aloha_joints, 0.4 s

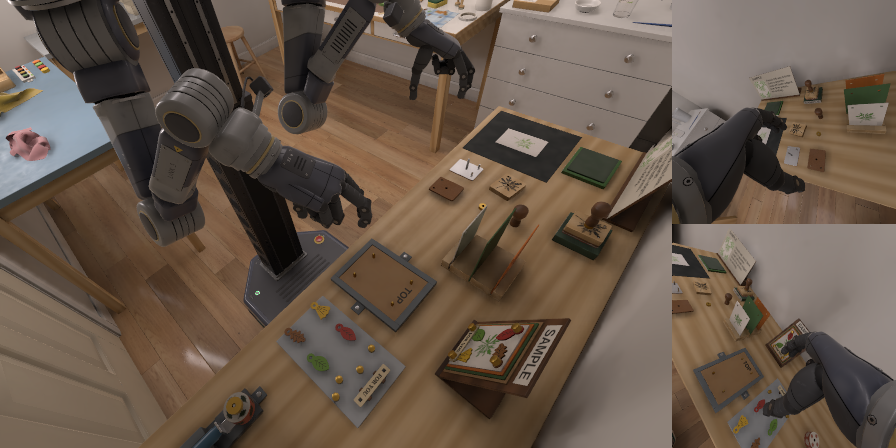R joints 29 28 -37 120 32 -97 -2, 449 -111 1093, 5 9 -99, 86 50 9, 84, tips 15 -3 124, 23 93 126, 6 97 125, -10 40 67, -21 39 60. L joints -55 27 73 138 -25 -100 -3, 382 276 1089, 13 -9 -99, -81 -58 -5, 84, tips 15 3 124, 23 -93 126, 6 -97 125, -10 -40 66, -21 -39 60. Torso joints 701. Base. Camera 723 -316 1484, -50 39 -77, 71 70 -11
[-0.959, 0.470, 1.273, 2.404, -0.440, -1.743, -0.048, 0.87, 0.015, 0.003, 0.124, 0.023, -0.093, 0.126, 0.006, -0.097, 0.125, -0.010, -0.040, 0.066, -0.021, -0.039, 0.060, 0.506, 0.484, -0.642, 2.086, 0.553, -1.700, -0.028, 0.87, 0.015, -0.003, 0.124, 0.023, 0.093, 0.126, 0.006, 0.097, 0.125, -0.010, 0.040, 0.067, -0.021, 0.039, 0.060, 0.701, 0.000, 0.000, 0.000]

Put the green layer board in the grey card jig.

[-0.747, 0.460, 1.372, 2.197, 0.166, -1.660, -0.334, 0.50, 0.015, -0.016, 0.124, 0.024, -0.075, 0.125, 0.006, -0.078, 0.125, -0.010, -0.040, 0.067, -0.021, -0.039, 0.060, 0.418, 0.368, -0.918, 2.000, -0.029, -1.612, -0.082, 0.49, 0.015, 0.016, 0.124, 0.024, 0.075, 0.125, 0.006, 0.078, 0.125, -0.010, 0.041, 0.066, -0.021, 0.039, 0.060, 0.701, 0.000, 0.000, 0.000]
